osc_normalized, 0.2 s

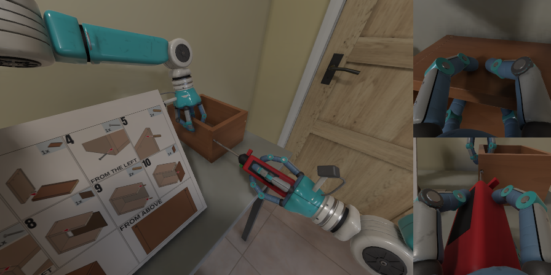R 427 -18 93, 47 88 1, 64 -33 -69, 35, tips 0 -25 122, 23 0 123, 0 23 123, -25 0 123. L 541 202 99, -9 -21 -97, -31 93 -17, 19, tips 0 14 122, 15 0 122, 0 -18 123, -18 0 123. Base. Head 18 37. Camera 159 28 368, 76 25 -60, 32 -95 0

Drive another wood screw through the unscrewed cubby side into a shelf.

[0.008, 0.019, 0.002, 0.000, 0.000, 0.000, 0.68, 0.000, 0.000, 0.000, 0.000, 0.000, 0.000, 0.000, 0.000, 0.000, 0.000, 0.000, 0.000, 0.005, 0.003, 0.000, 0.000, 0.000, 0.000, 0.94, 0.000, 0.000, 0.000, 0.000, 0.000, 0.000, 0.000, 0.000, 0.000, 0.000, 0.000, 0.000, 0.000, 0.000, 0.000, 0.000, 0.000]
